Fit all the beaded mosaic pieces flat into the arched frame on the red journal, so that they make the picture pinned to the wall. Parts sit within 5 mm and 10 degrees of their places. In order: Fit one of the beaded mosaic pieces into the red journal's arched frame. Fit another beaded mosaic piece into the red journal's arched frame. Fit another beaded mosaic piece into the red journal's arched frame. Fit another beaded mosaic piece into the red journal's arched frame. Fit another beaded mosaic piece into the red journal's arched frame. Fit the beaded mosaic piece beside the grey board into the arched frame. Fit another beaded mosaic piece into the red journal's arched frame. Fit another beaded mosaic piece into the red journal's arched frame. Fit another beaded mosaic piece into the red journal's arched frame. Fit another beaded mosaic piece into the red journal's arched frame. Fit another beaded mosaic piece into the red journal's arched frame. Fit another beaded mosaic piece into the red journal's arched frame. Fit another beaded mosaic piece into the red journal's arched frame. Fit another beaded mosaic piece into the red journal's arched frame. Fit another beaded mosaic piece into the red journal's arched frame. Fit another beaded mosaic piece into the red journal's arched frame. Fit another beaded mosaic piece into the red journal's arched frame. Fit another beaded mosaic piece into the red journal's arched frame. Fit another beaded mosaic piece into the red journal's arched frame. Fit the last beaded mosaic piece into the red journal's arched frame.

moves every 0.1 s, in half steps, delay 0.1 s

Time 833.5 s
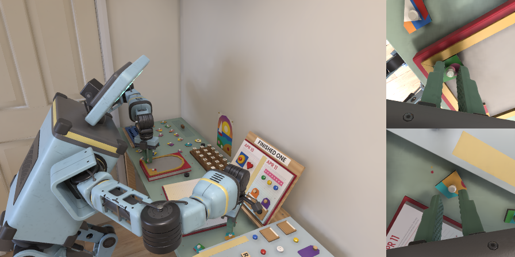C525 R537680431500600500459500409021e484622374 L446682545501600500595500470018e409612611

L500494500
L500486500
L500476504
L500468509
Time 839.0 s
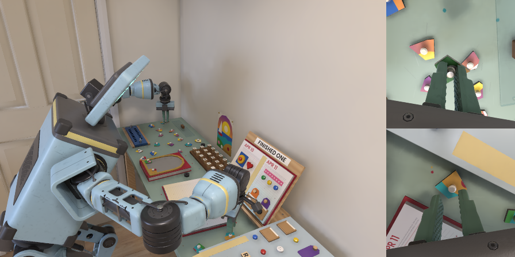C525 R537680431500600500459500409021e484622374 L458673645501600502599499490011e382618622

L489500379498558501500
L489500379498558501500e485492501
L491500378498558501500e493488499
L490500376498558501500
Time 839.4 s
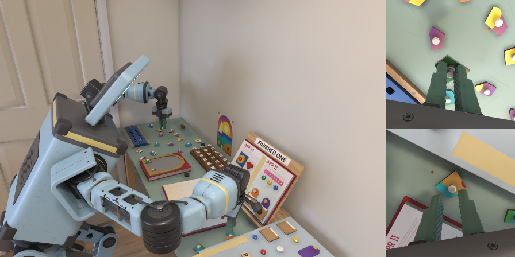C525 R537680431500600500459500409021e484621374 L456673619501600501586500448011e378616623

L490502376498558501500
L492502375498558501500
L493500377498558501500e536490492
L491500378498558501500e545482487
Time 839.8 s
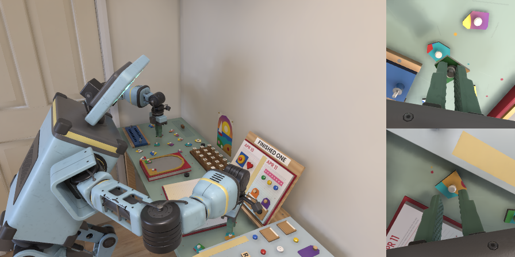C525 R537680431500600500459500409021e484621374 L454673595501600501560500420011e381616622

L490500376497558499500
L491498378497558499500
L491498378498556501500
L492500379498556501500e579482462
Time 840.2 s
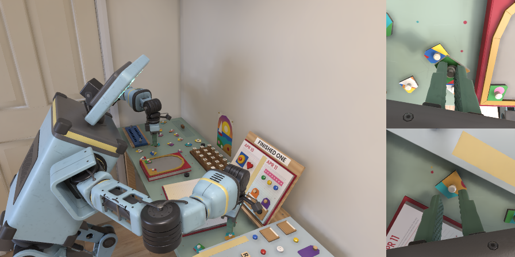C525 R537680431500600500459500409021e484621374 L452673568501600500519500402011e393613619

L492500391498554501500
L493500406500550500500
L494508430499540498500
L496518454497526499500
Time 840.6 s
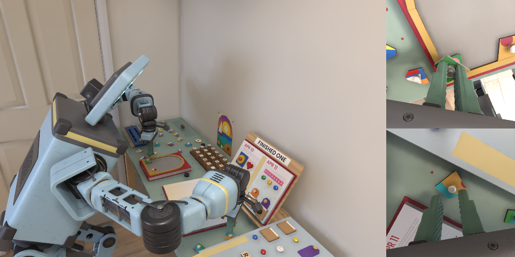C525 R537680431500600500459500409021e484621374 L450673542500600500475500403011e412610608

L498520476498514501500
L500520491
L502512499
L501504502
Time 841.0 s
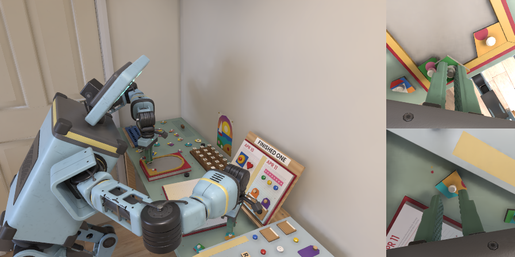C525 R537680431500600500459500409021e484621374 L449677537500600499466499406011e415612607

hold
hold
L500508500
L502514499502498499500
L502516499
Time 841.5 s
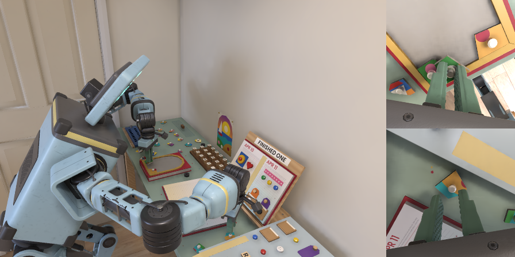C525 R537680431500600500459500409021e484621374 L449678537500600499466499406011e415613607

L500514500e502498499
L500512500
L500510500
L498508501
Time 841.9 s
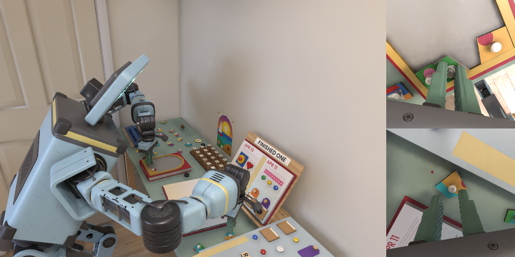C525 R537680431500600500459500409021e484621374 L450681537500600500467500406011e416613606

L496504502
L496502502
hold
hold
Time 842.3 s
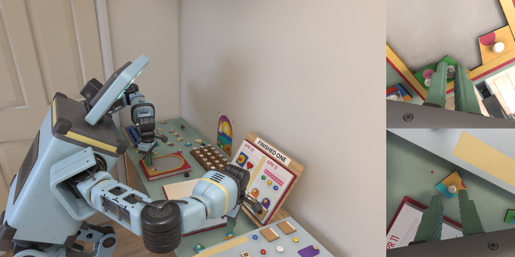C525 R537680431500600500459500409021e484621374 L449682537501600500467500406011e416614607

L500500500500500500510
L500500500500500500507
hold
hold
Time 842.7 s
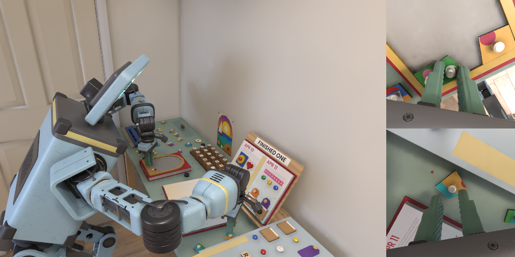C525 R537680431500600500459500409021e484621374 L449682537501600499467500406018e416614607

L500496500
L500486500
L499474503
L500466509500498500500
L500472525499490498503
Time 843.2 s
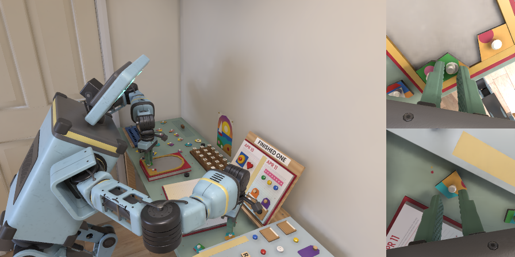C525 R537680431500600500459500409021e484621374 L449679537501600500467500406018e415612607

L500486547501482497500
L500496572501474497500
L501500599500464496500e415510548
L501500620500458496500e402510546
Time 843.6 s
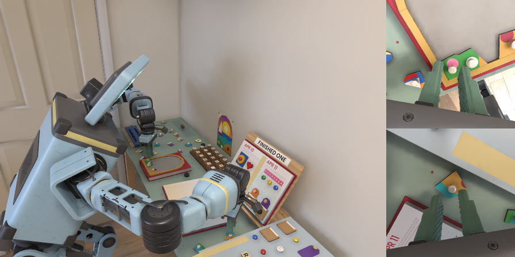C525 R537680431500600500459500409021e484621374 L449675550503600500483500401021e401613615

L500500627500458496500e399516540
L502500631500460496500e405518530
L501500633502458495500e417522522
L503500632503458494500e424516516
